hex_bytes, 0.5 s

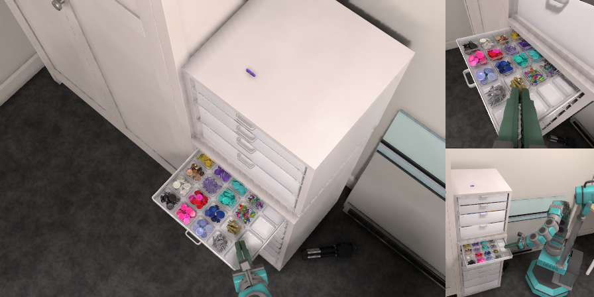R -4 1519 337, -19 57 80, 97 0 23, 3. Camera 1602, -3 93 38, 100 3 0

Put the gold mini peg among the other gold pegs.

7AF80384B800800800FF6
